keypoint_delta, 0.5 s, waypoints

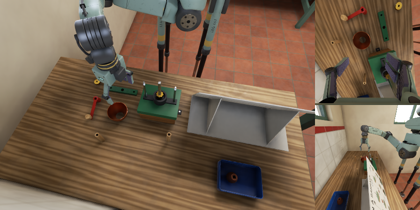R -150 516 332, 1 100 0, 51 -1 86, 95. Base. Camera 725, -2 89 46, 100 2 0

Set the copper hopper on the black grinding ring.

R457624493499499485498501512 B500500500
